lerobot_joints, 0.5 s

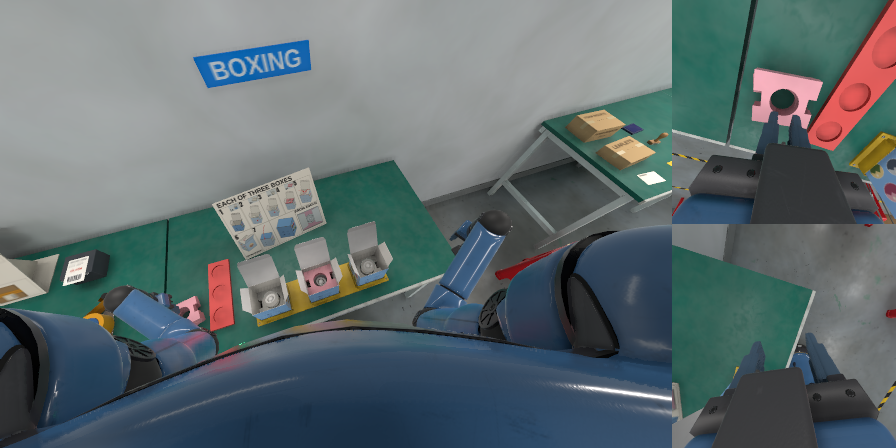R joints 43 3 110 0 -98 7, 384 -502 257, 18 -17 -97, -77 -64 -3, 60. L joints 58 12 72 0 -85 -36, 304 577 109, 0 -1 -100, 38 -93 0, 18. Torso joints 831. Base. Camera 97 -8 991, 50 -6 -87, -12 -99 0
{"right_j1.pos": 43.4, "right_j2.pos": 2.8, "right_j3.pos": 109.9, "right_j4.pos": 0.0, "right_j5.pos": -98.2, "right_j6.pos": 7.3, "right_grip.pos": 64, "left_j1.pos": 58.3, "left_j2.pos": 12.3, "left_j3.pos": 72.4, "left_j4.pos": 0.1, "left_j5.pos": -85.0, "left_j6.pos": -36.0, "left_grip.pos": 19, "t1.pos": 831.3, "forward.pos": 0.0, "left.pos": 0.0, "turn_left.pos": 0.0}

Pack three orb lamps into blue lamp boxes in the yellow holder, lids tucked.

{"right_j1.pos": 43.4, "right_j2.pos": 2.8, "right_j3.pos": 110.0, "right_j4.pos": 0.1, "right_j5.pos": -98.2, "right_j6.pos": 7.3, "right_grip.pos": 63, "left_j1.pos": 57.9, "left_j2.pos": 15.6, "left_j3.pos": 57.6, "left_j4.pos": -0.2, "left_j5.pos": -73.1, "left_j6.pos": -35.6, "left_grip.pos": 19, "t1.pos": 831.3, "forward.pos": 0.0, "left.pos": 0.2, "turn_left.pos": 0.0}
